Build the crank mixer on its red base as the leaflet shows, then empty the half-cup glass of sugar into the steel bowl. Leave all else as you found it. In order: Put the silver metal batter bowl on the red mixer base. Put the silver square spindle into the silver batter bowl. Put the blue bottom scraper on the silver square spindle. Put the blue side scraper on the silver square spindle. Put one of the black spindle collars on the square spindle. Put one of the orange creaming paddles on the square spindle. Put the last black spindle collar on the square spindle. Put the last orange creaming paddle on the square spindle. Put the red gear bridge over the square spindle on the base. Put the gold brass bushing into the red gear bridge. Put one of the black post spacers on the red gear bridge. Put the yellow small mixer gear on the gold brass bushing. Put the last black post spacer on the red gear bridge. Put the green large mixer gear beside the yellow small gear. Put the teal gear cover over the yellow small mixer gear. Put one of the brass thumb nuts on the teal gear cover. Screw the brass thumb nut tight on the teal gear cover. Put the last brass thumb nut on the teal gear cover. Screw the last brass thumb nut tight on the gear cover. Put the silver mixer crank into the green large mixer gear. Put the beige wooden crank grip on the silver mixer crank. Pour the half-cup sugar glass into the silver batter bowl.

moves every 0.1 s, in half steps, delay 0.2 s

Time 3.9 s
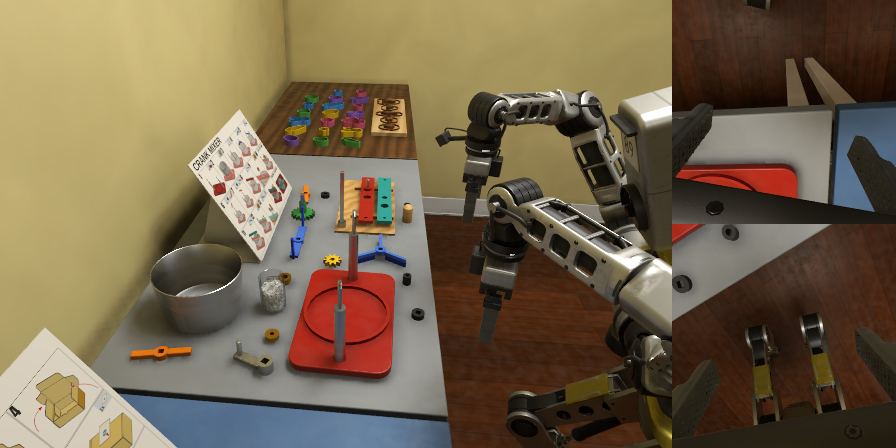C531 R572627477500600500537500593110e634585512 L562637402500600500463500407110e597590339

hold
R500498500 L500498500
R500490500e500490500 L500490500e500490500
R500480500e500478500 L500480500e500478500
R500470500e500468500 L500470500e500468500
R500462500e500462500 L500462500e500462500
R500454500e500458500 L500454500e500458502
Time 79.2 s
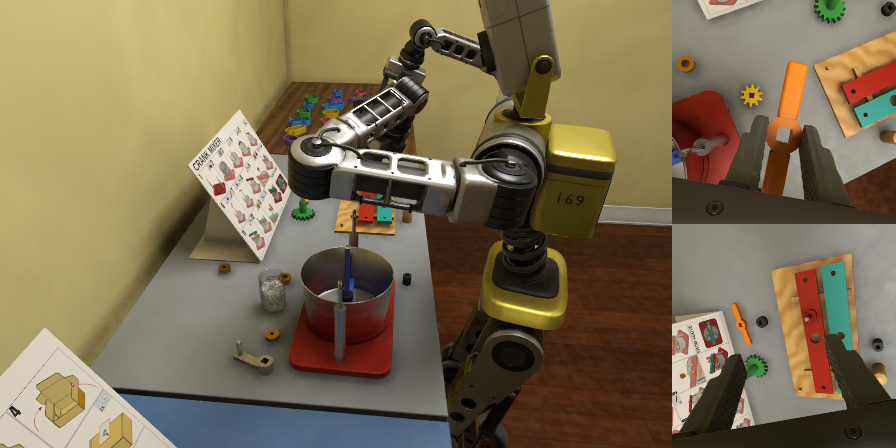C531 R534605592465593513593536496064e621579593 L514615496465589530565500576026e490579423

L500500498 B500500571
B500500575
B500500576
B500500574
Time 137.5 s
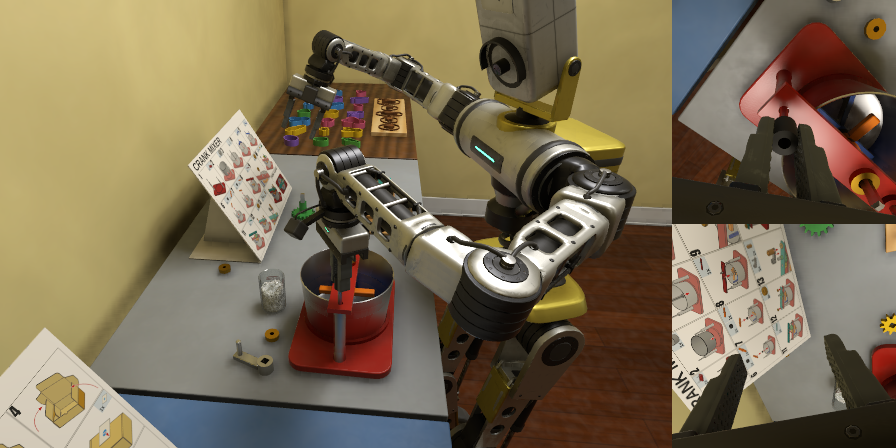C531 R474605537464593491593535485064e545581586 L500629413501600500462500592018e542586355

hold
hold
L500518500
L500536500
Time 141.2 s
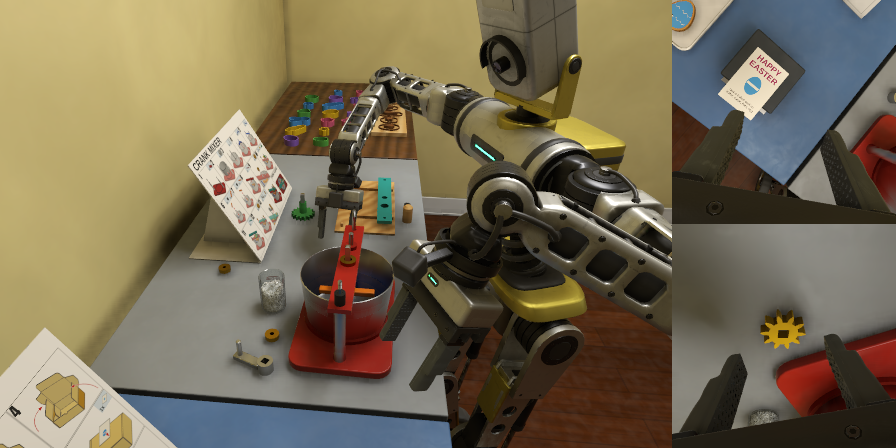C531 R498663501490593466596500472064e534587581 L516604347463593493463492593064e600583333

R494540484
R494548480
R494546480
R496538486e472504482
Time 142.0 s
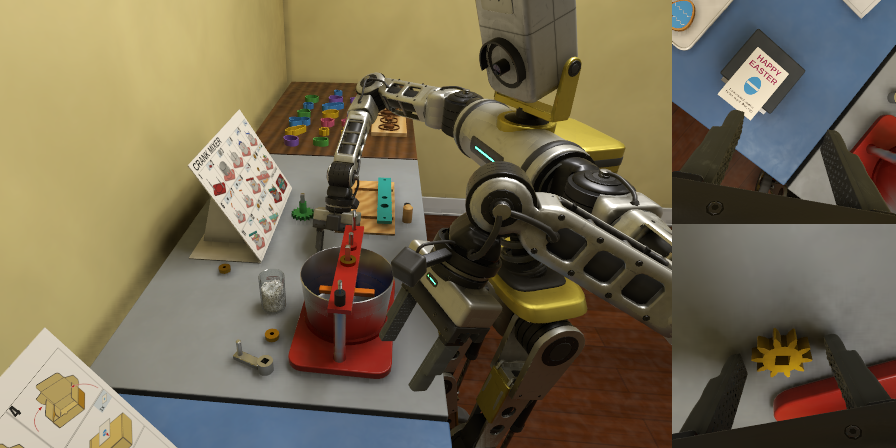C531 R496676496490593466596500472064e524590574 L516605347463593493463493593064e599584333

hold
R500500500500500500460
R500500500500500500460
R500500500500500500460
R500500500500500500490
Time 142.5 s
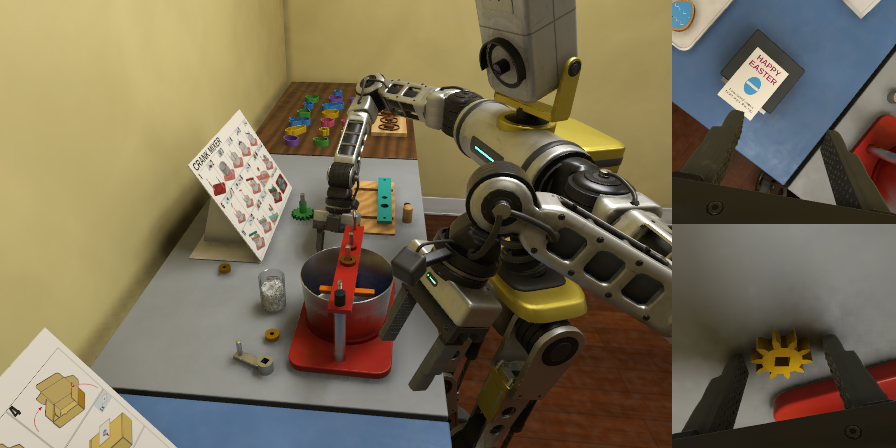C531 R496676496490593466596500472044e524590574 L516604347463593493463493593064e599584333

R500496500500500500490
R500472500500498500490
R500444496500494500500
R500418490500488500500
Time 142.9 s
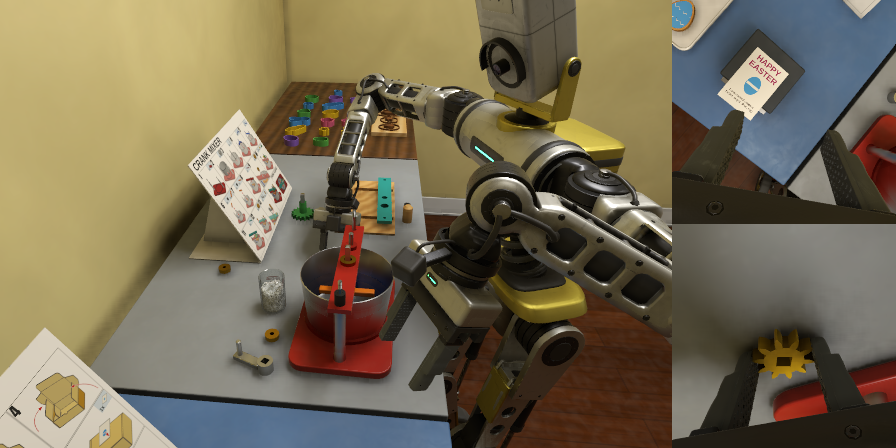C531 R496674496490593466596500473044e525589575 L516605347463593493463493593064e599584333

R502404482500484500500
R504400478500484498500e502468500
R504400478500482498500e496464492 Le502494502
R504398476500482500500
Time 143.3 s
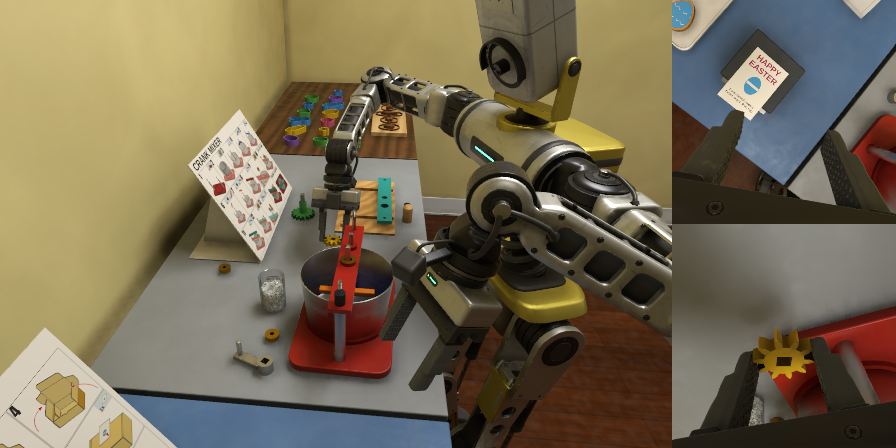C531 R496654493494593465598500482044e527584576 L516605347463593493463493593064e599584333

R504398474500482500500
R504402468500482500500
R504404460500482500500
R507414446500484500500e465452456
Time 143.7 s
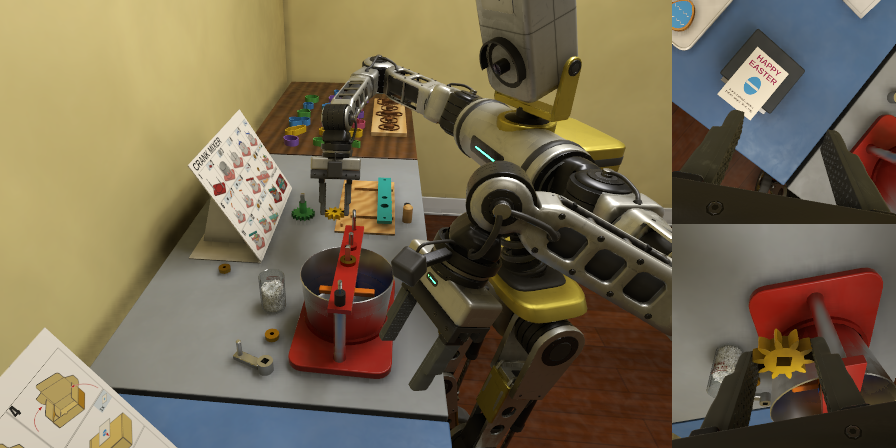C531 R497632487498593464600500496044e525576574 L516605347463593493463493593064e599584333

R507428432500484500500
R509458414500484500500
R511488404500482498500
R511514400498482498500
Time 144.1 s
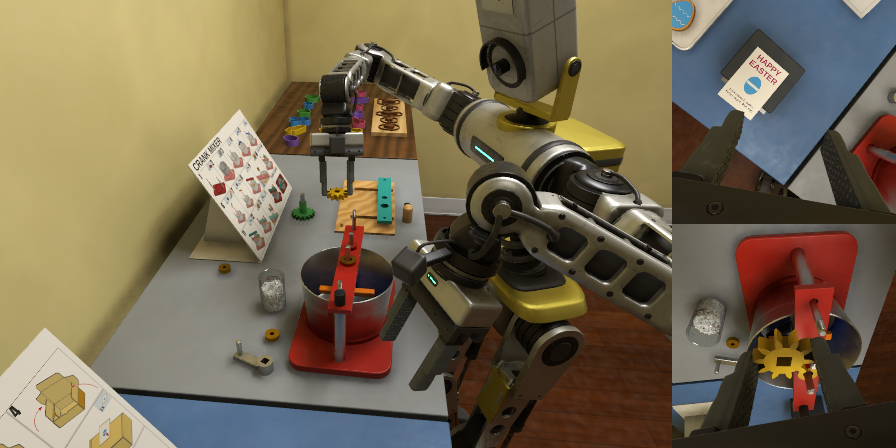C531 R499617473503594465600500509044e516567562 L516605347463593493463493593064e599584333

R509528406498484500500e453492413
R507532424498488502500
R505528446498490502500
R502518472
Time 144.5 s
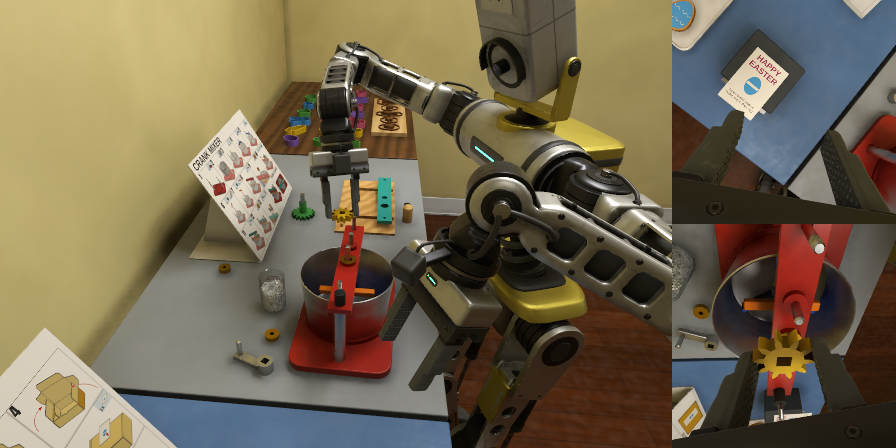C531 R502621453508594466598499521044e505565544 L516605347463593493463493593064e599584333

hold
R500502500500500500500
hold
R500500498
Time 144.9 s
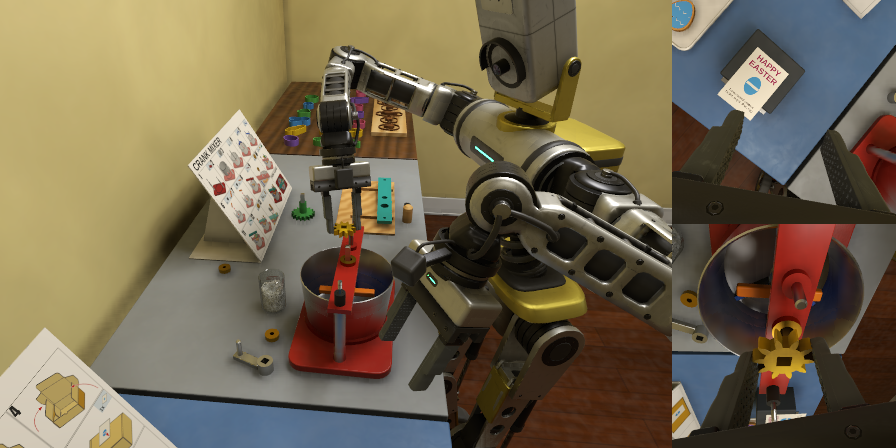C531 R502624449508593465597500523044e504566540 L516604347463593493463493593064e599584333

R504502486500504500500
R508504474500506500500
R508510470500506500500
R506512474500504500500
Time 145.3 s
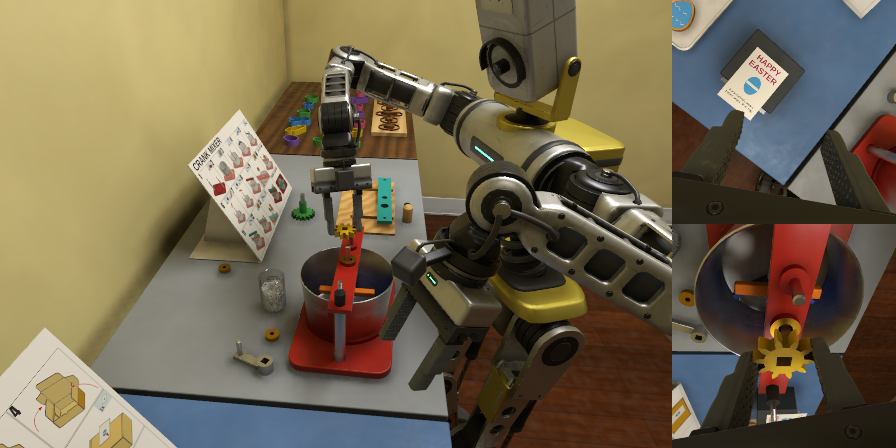C531 R503624446508593465598500521044e503565537 L516604347463593493463493593064e599584333

R504514486
R502514496
R500514502
R500512502
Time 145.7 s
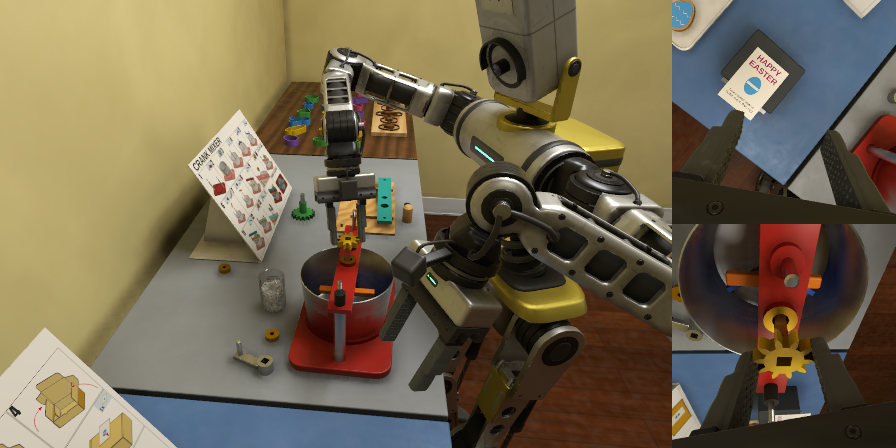C531 R504627443507593465598500519044e502566534 L516605347463593493463493593064e599584333

R500508500
hold
hold
hold
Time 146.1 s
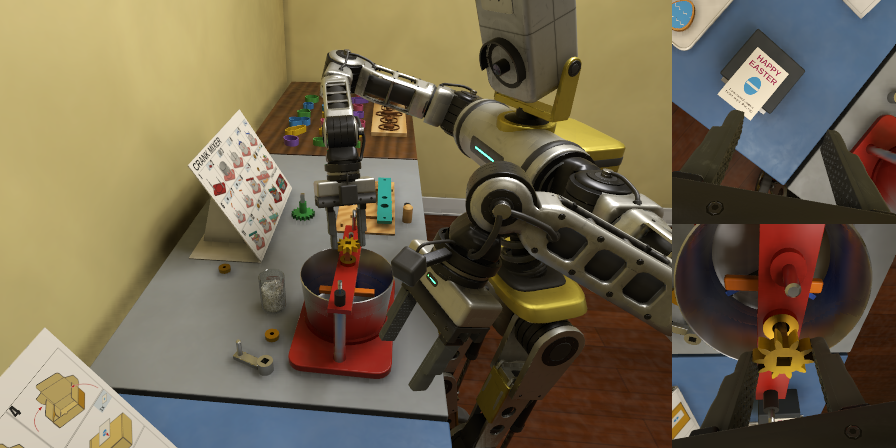C531 R504629443507593465598500519044e501567534 L516605347463593493463493593064e599584333

R500516500
R500532500
R500532502
R500522502
R502512500
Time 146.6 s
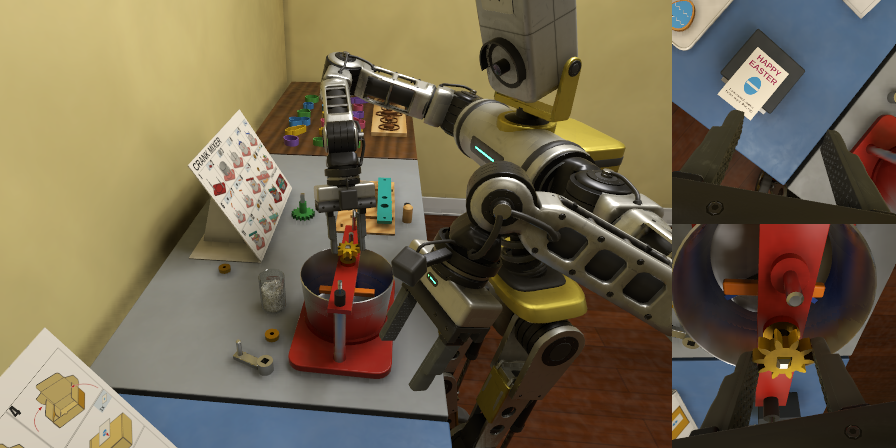C531 R504633443507593465598500519044e501569533 L516605347463593493463493593064e599584333

R500504500
hold
hold
R500500500500502500520
hold
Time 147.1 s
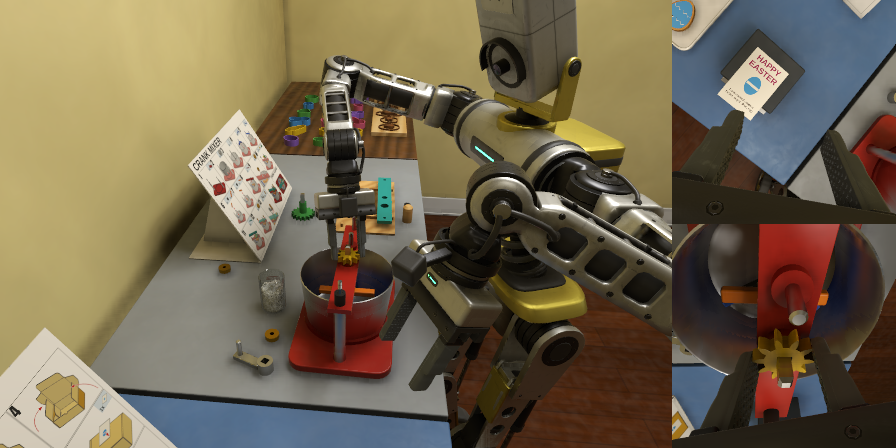C531 R504635443507593465598500519044e500570533 L516605347463593493463493593064e599584333

hold
hold
R500484500e504484498
R500460500
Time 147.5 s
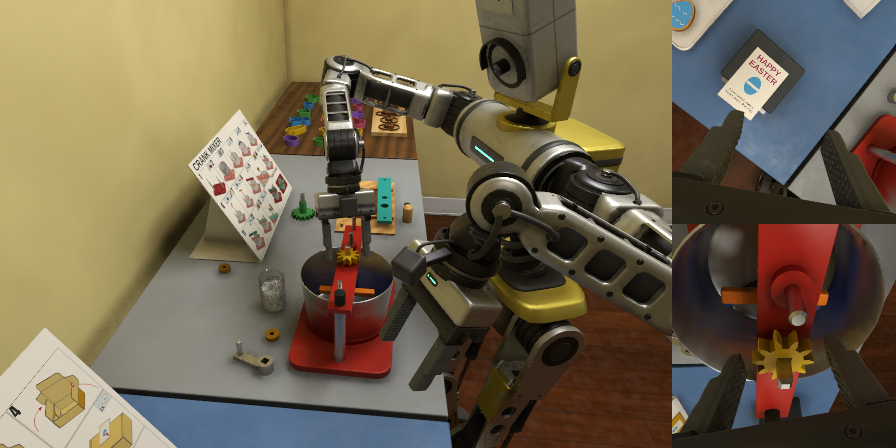C531 R504635443507593465598500518064e501570533 L516605347463593493463493593064e599584333

R500440500
R500432500
R502450514
R506486538
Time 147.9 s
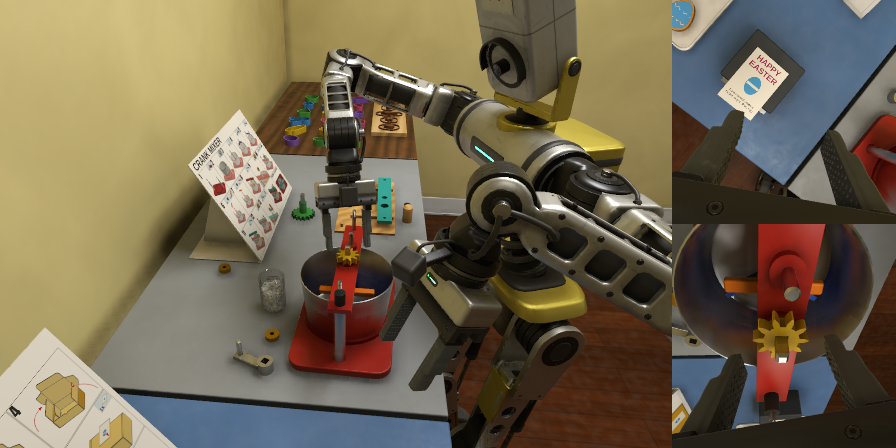C531 R504626443507593465598500519064e502564534 L516605347463593493463493593064e599584333

R509514564500502500500
R513530586
R517534598500502500500
R517534602502502500500e551522597
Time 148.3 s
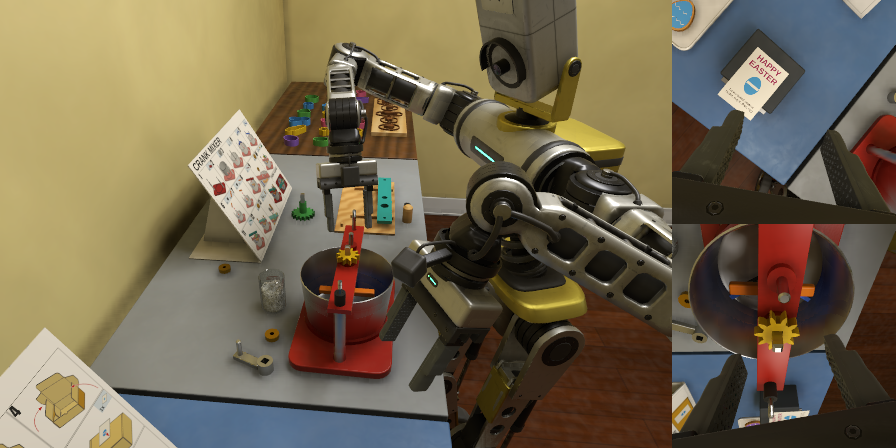C531 R505623451506593465598500518064e505564542 L516605347463593493463492593064e599584333

R517532602502504500500
R517532600
R519534600
R519534602502502498500
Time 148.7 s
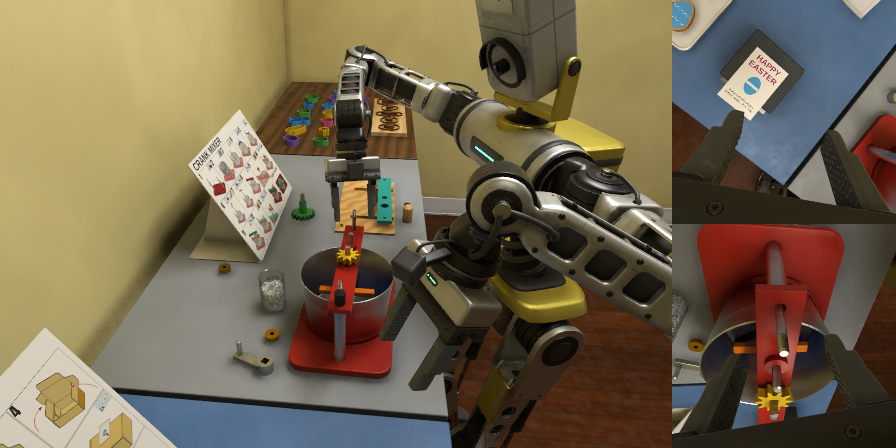C531 R509631475505593465599500515064e520573568 L516605347463593493463492593064e599584333

R519534600
R521534600500502500500
R525534600500504500500
R529532600
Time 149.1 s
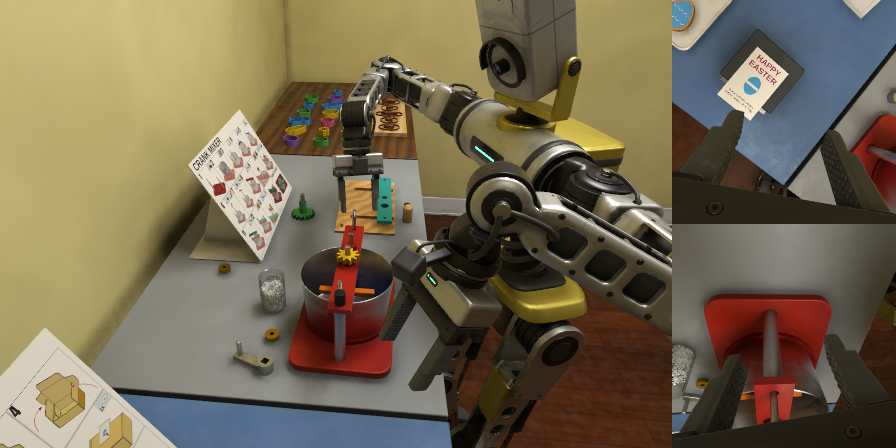C531 R513638497505593465599500514064e542584585 L516605347463593493463492593064e599584333

R533532598502502500500e632546522
R537532596502502500500e632544508
R541530594502502500500e628538493
R545530595e626528483
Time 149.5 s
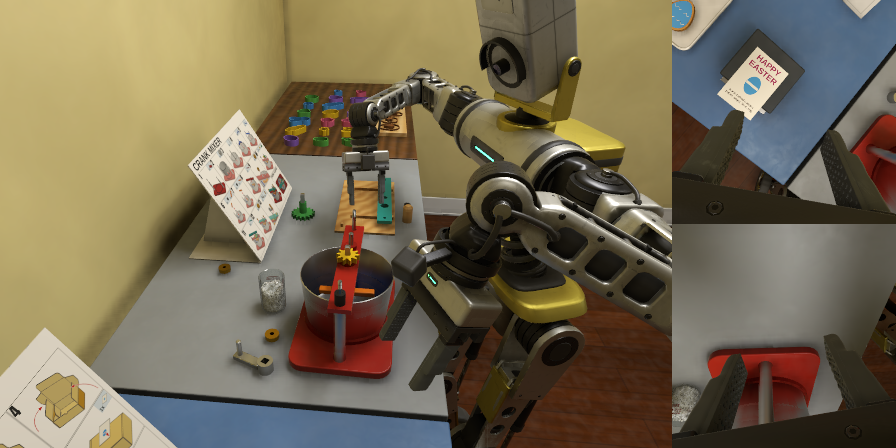C531 R518645516504593464599500512064e564592590 L516604347463593493463492593064e599584333

R551530593502504498500e616522471
R555528589
R559528587502502500500
R561528587502502500500
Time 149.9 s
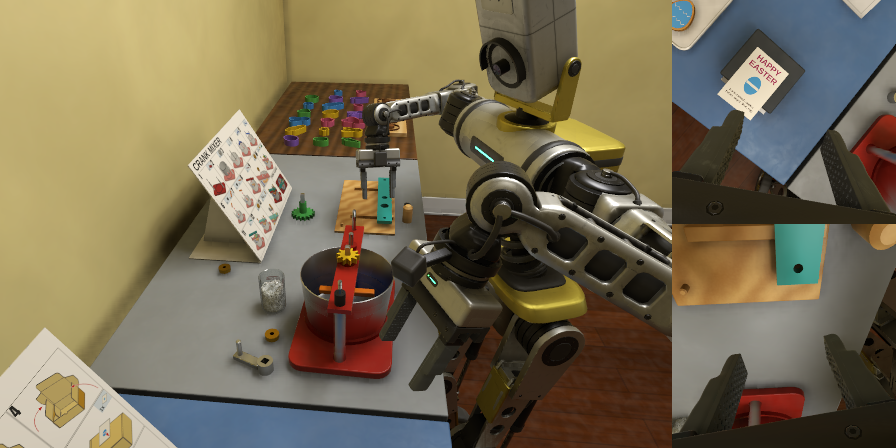C531 R530652539504593464600500510064e598599585 L516604347463593493463492593064e599584333

R563528583500504500500e572466463
R565526581e558436471
R559522573e534428482
R547518559502502500500e516436488
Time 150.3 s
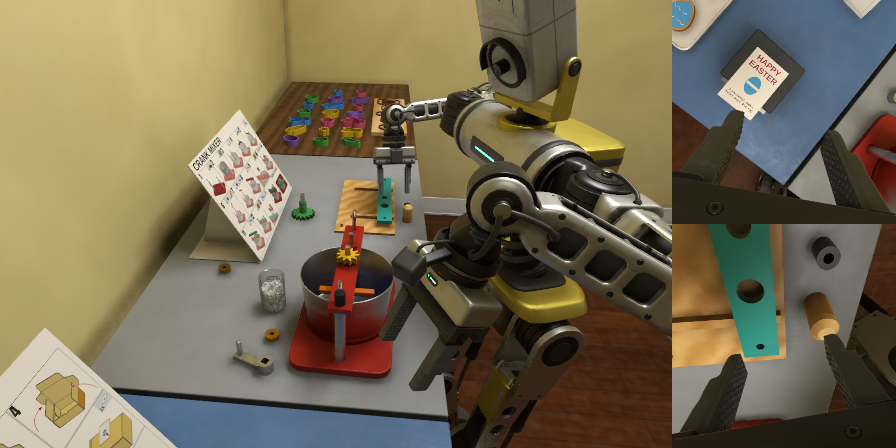C531 R544658557503593464600500508064e614592577 L516605347463593493463493593064e599584333

R532512538e504456494
R514504516e500480498
R502500504
hold
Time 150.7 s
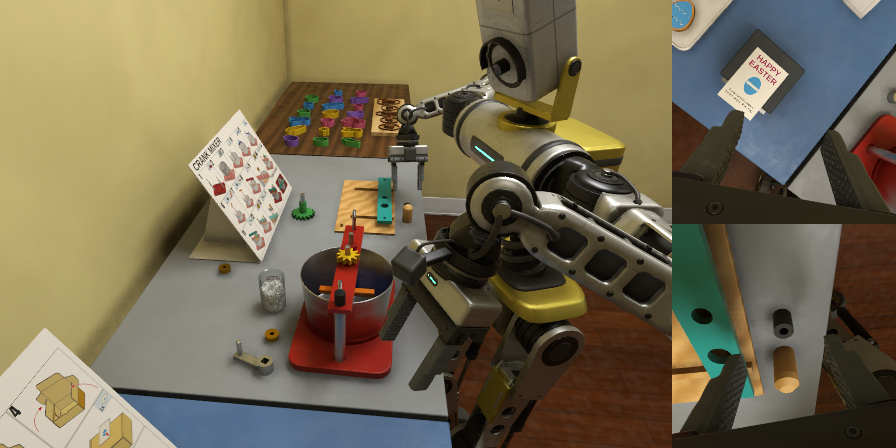C531 R553661568502593464600500507064e617582575 L516605347463593493463493593064e599584333

hold
R496522490500500500474e482490512
R494544482e472486520
R498552480e466484522
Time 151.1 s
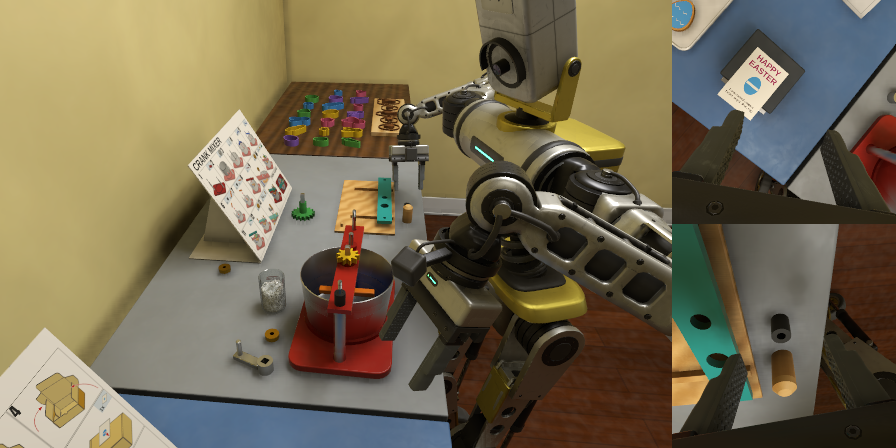C531 R552663567502593464600500507046e615581576 L516604347463593493463492593064e599584333

R500550482500500500500e464486522
R502540484e464486520
R502528488e468484516
R502514494
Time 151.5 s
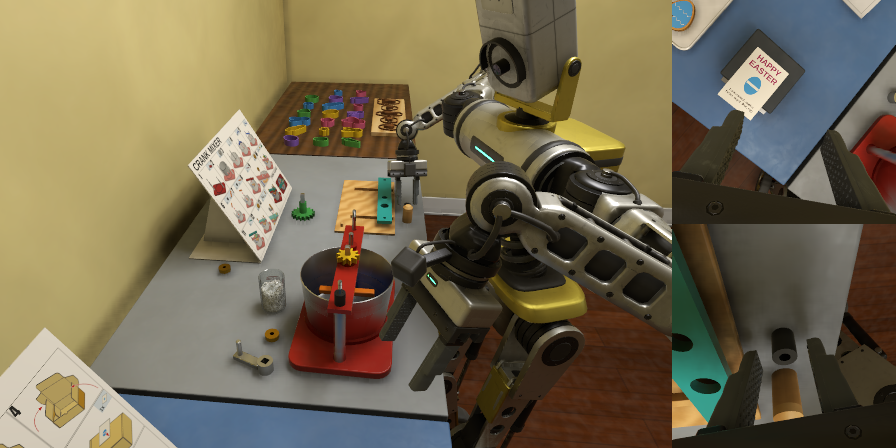C531 R552673563503593464600500507038e608578581 L516604347463593493463493593064e599584333

R500504498
hold
hold
R500500500500500500462
hold
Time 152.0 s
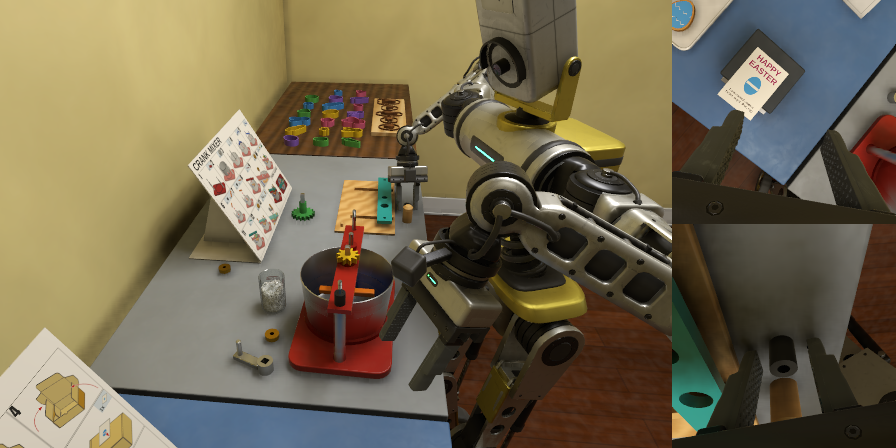C531 R552675563502593464600500507038e605577582 L516605347463593493463493593064e599584333

hold
hold
R498496500
R496474498
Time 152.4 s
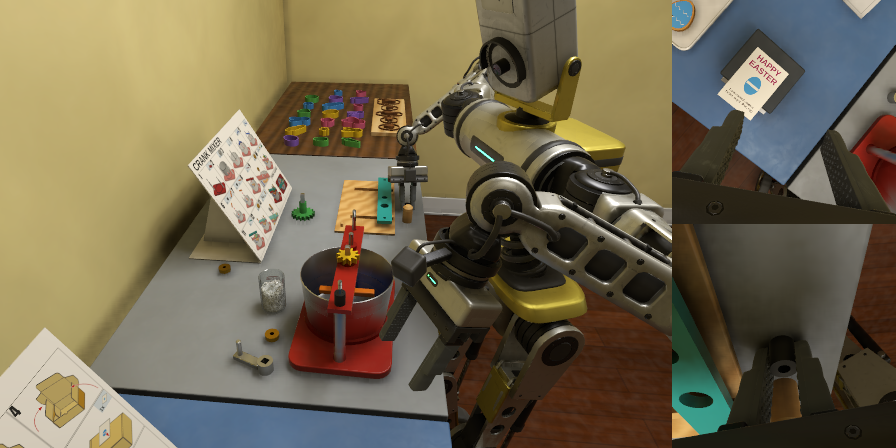C531 R552675563502593464600500507019e605577582 L516605347463593493463493593064e599584333

R488452490500498500500
R466448472500496498500
R443454455500496498500e468502518
R427458443500496500500e452514525
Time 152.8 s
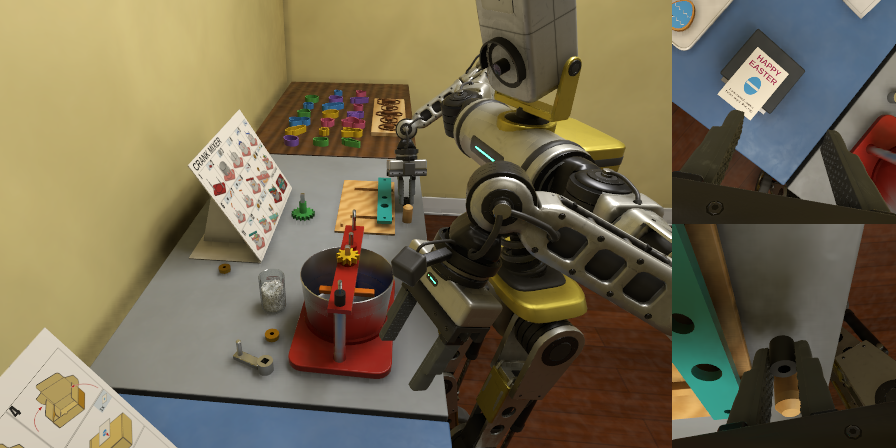C531 R550668561503594465600500508019e607574580 L516604347463593493463493593064e599584333

R423460439e438518527
R425462435498496500500e430520529
R429460429498496500500
R435458425500496502500
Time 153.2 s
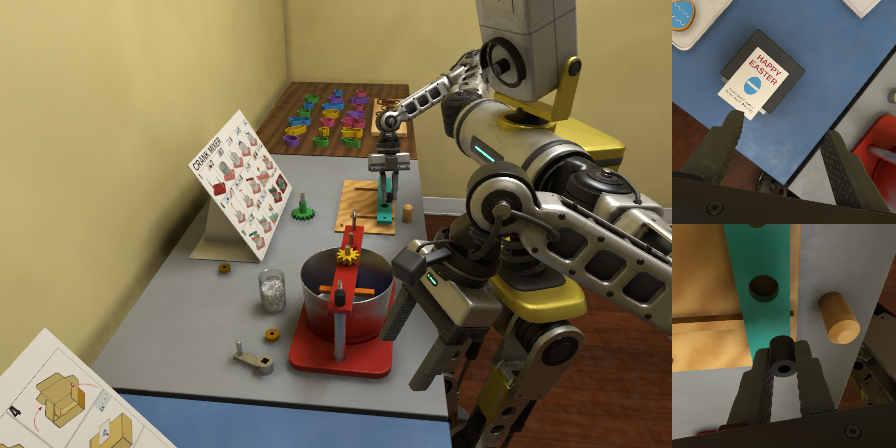C531 R533658547505593465599499511019e592577587 L516605347463593493463493593064e599584333

R445456419500496502500
R453454415498496500500
R459454412498496500500
R465452410
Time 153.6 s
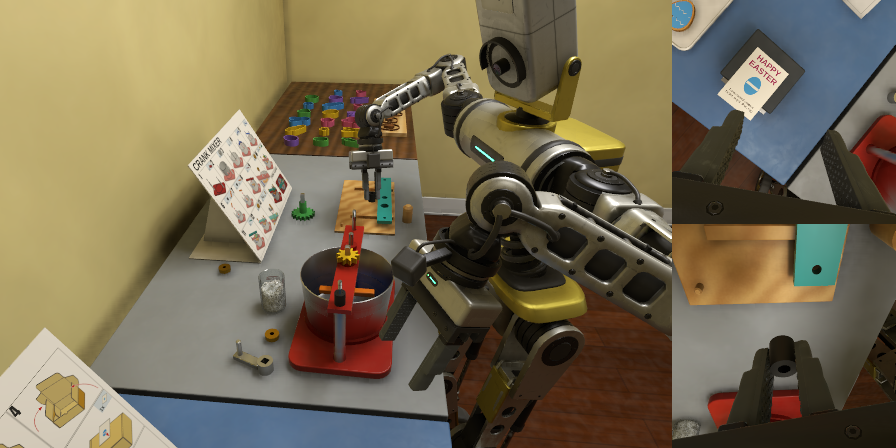C531 R521650532505594465599500514019e579580590 L516605347463593493463493593064e599584333

R471452410500496500500
R475452408
R477452406498496500500
R481450406498496500500
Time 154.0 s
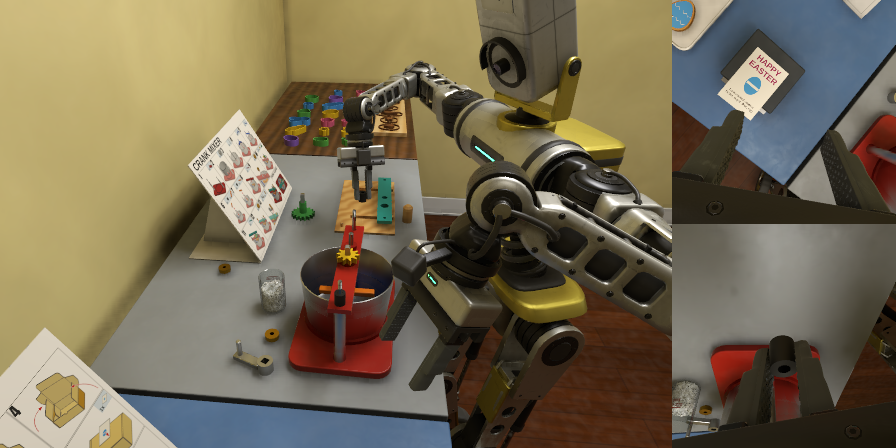C531 R514638510507594465599499517019e551586588 L516605347463593493463493593064e599584333

R483450408498496500500e391500449
R483452408500496500500e395492439
R481454410500496500500e407488431
R485460424e427486439
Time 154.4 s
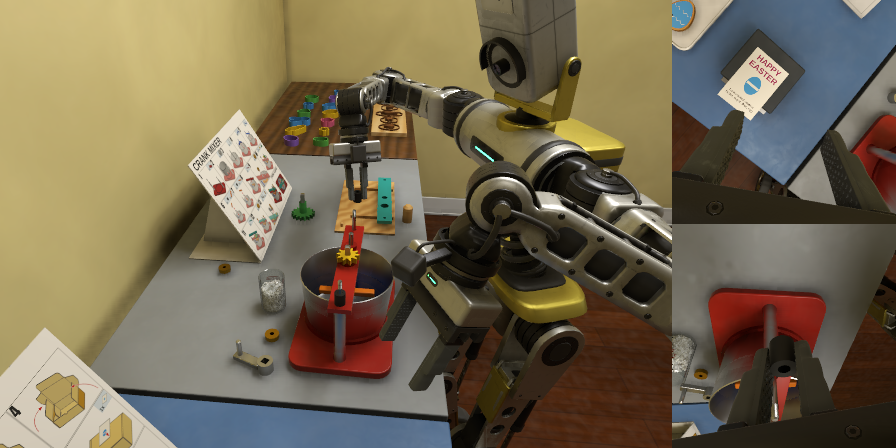C531 R510627489508594465598499520019e527587576 L516605347463593493463493593064e599584333

R491470444e451484451
R494484470e474492472
hold
R500500500498498500500
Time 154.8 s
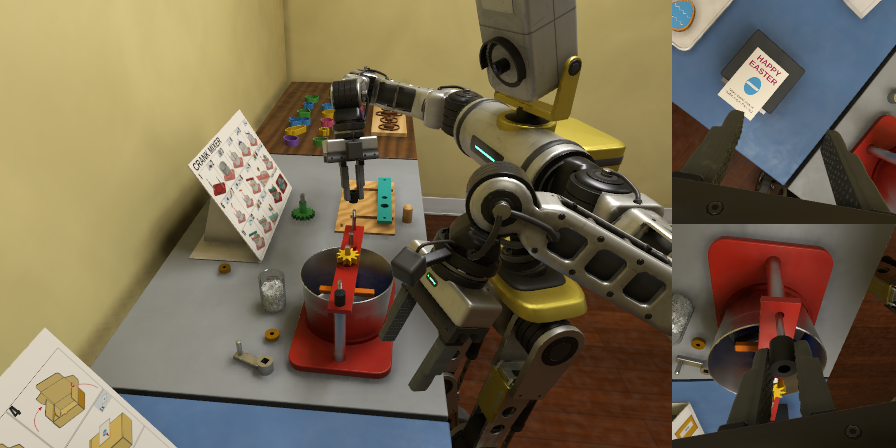C531 R508621477508594466598499521019e515584565 L516605347463593493463493593064e599584333

hold
hold
R502502490
R504504482502500502500
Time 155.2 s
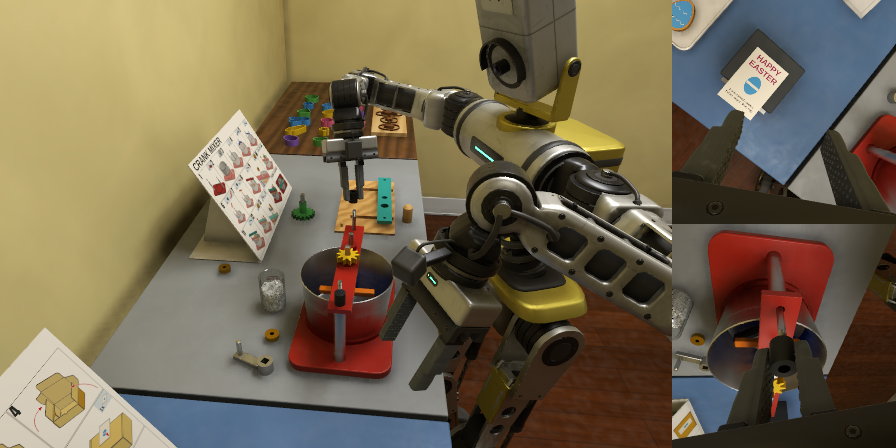C531 R508621477508593465598500522019e515584566 L516604347463593493463493593064e599584333

R504508482
R502510488
R500512496
R500514500
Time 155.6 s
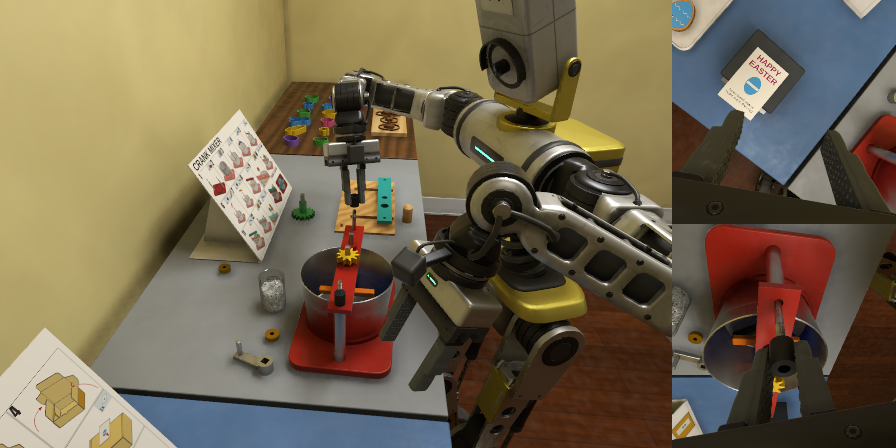C531 R508622473508594466598500522019e513585563 L516605347463593493463493593064e599584333

R500514500
R500512500
R500508500
hold
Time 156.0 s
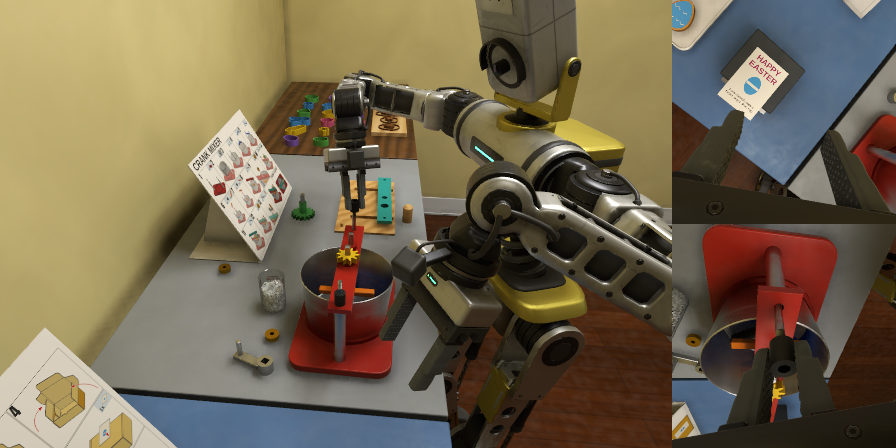C531 R508625473508594466598500522019e513586563 L516605347463593493463493593064e599584333

hold
hold
R500508500
R500516500
R500518500
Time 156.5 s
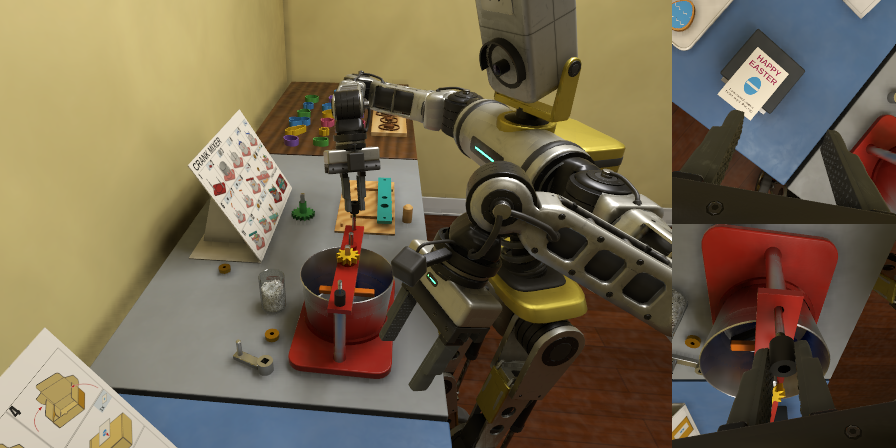C531 R508626473508594466598500522019e513586563 L516605347463593493463493593064e599584333

R500514500
R500508500
hold
hold
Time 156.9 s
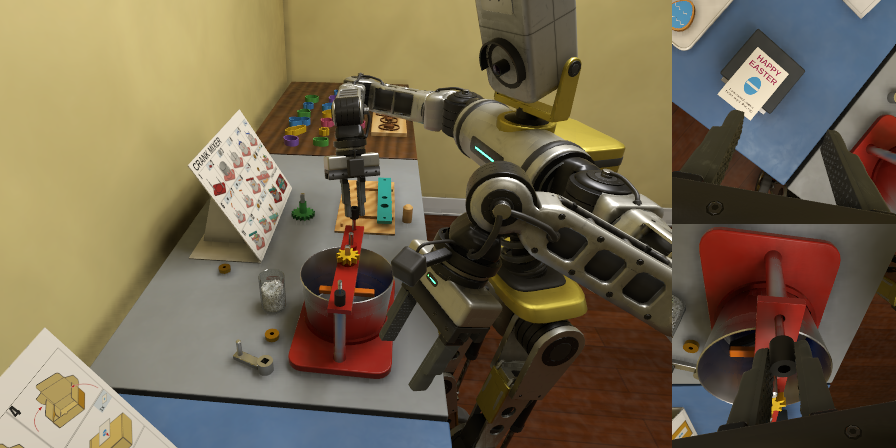C531 R508629473508594466598500522019e513588563 L516605347463593493463493593064e599584333

R500518500
R500536500
R500536502
R500526500
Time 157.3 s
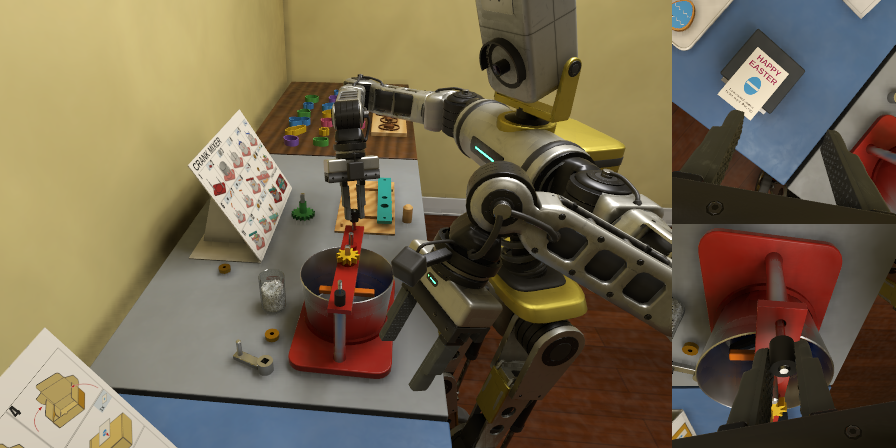C531 R508633473508594466598500522019e513589563 L516605347463593493463493593064e599584333

hold
hold
R500500500
hold
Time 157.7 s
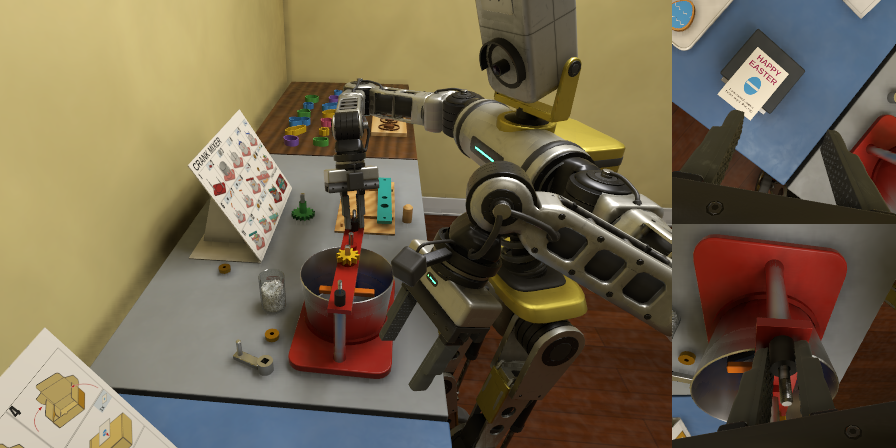C531 R508636473508594466598500522019e514591563 L516605347463593493463493593064e599584333

R500500500500500500540
R500500500500500500540
R500498500500500500531
hold
R500496500
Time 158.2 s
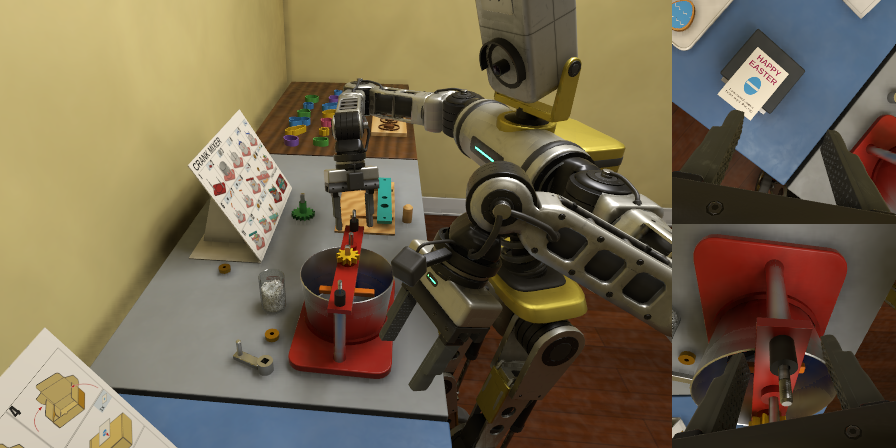C531 R508636473508594466598500522065e514591563 L516605347463593493463493593064e599584333

R500474500
R500450500
R500436500
R498436504502500500500e498466498
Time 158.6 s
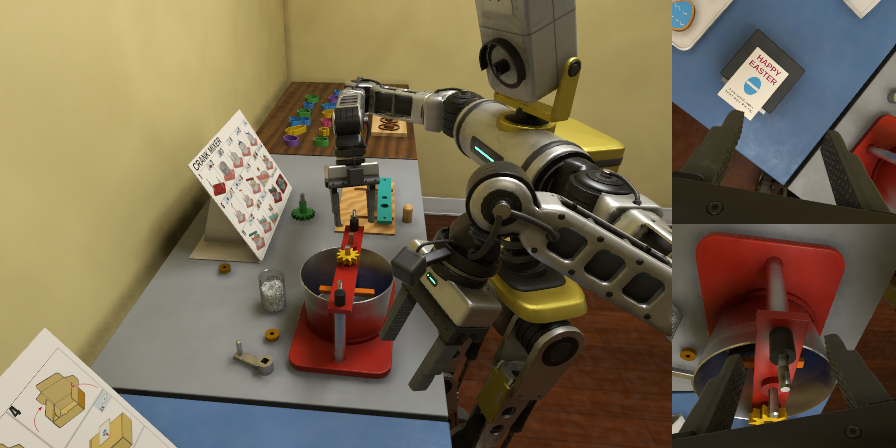C531 R508631473507594465598500522065e513589563 L516605347463593493463493593064e599584333

R490458524504498500500
R481488548506498502500
R471514574508498502500
R465528590510498502500
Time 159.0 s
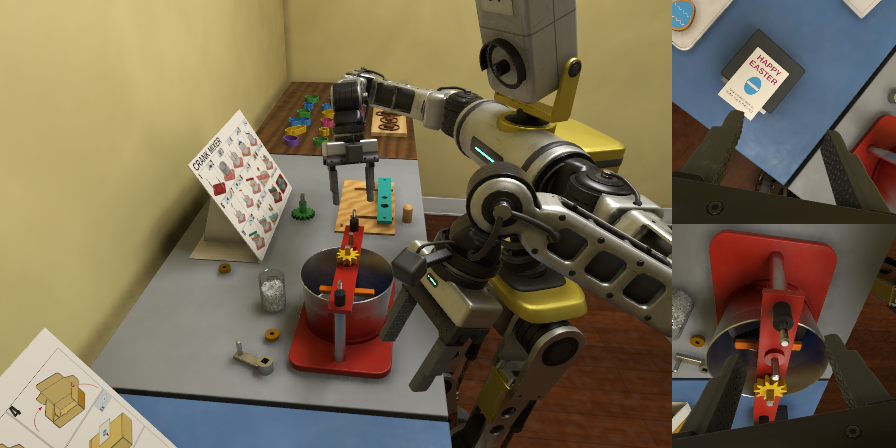C531 R506622478507594468597501523065e515584566 L516605347463593493463492593064e599584333

R461536596512496504500
R461538596512496504500
R463538596512496504500
R463540596512496504500
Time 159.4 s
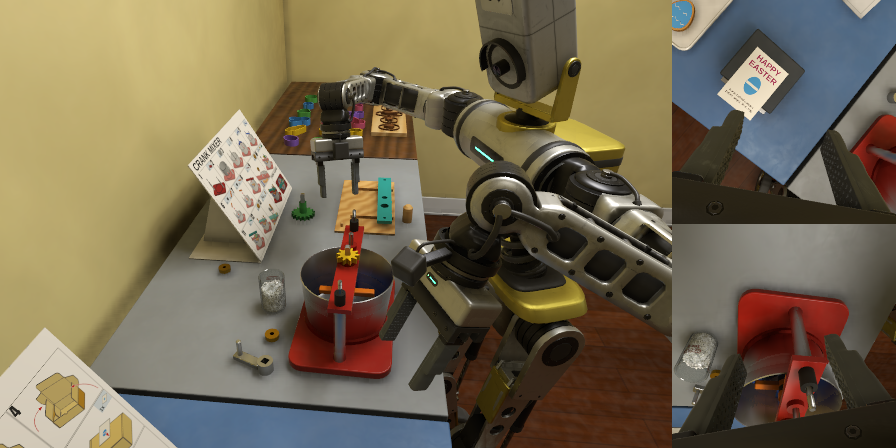C531 R498629498505597475597501525065e526587576 L516605347463593493463492593064e599584333

R461540596512498502500
R461538596512498502500
R461538596512496504500
R463538596514496504500
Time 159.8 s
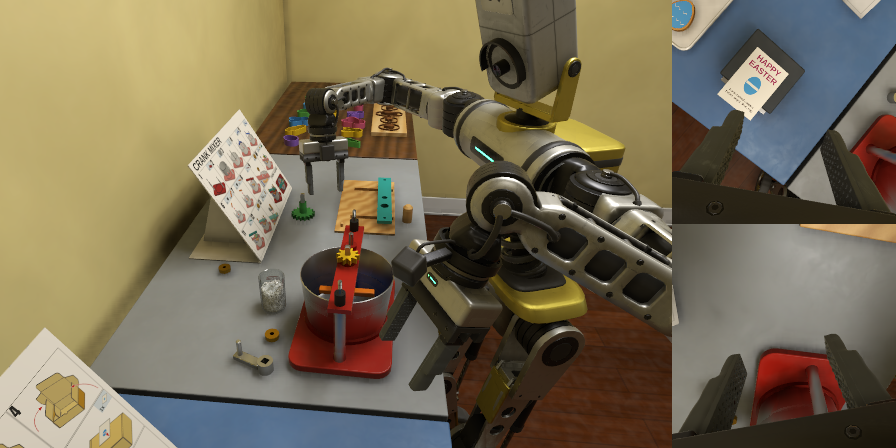C531 R489637519504599484596501528065e536588582 L516605347463593493463492593064e599584333

R463538596514496504500
R461540596512498504500
R461538594512498504500
R463536592512496502500
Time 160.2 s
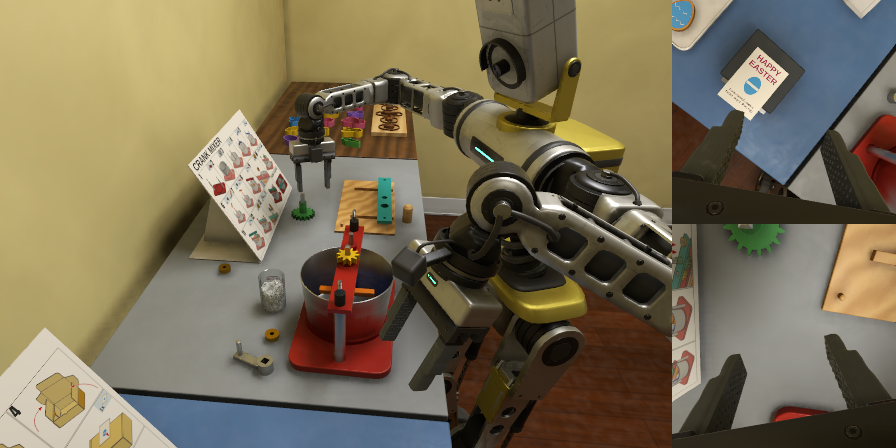C531 R481646540502600493595501530065e540589584 L516605347463593493463492593064e599584333

R469530578510496502500e500498502
R477524556508498502500e498496500
R488512530
hold
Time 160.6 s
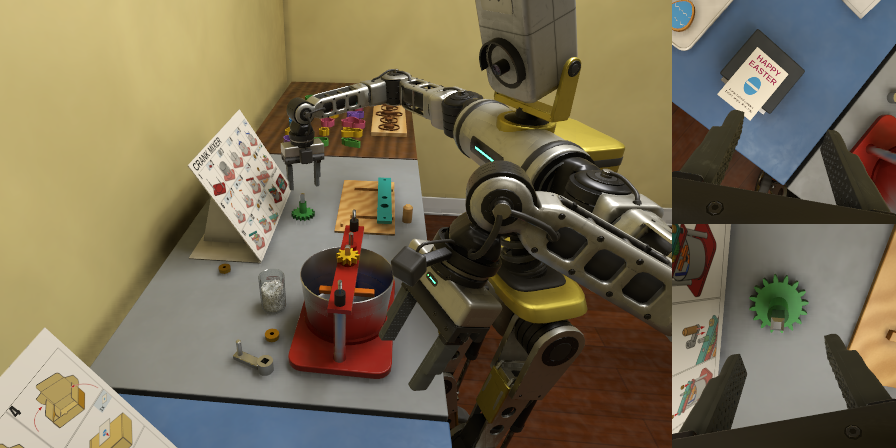C531 R475652556500600499595500533065e541589584 L516604347463593493463493593064e599584333

hold
hold
R500528500500500500478
R498558500
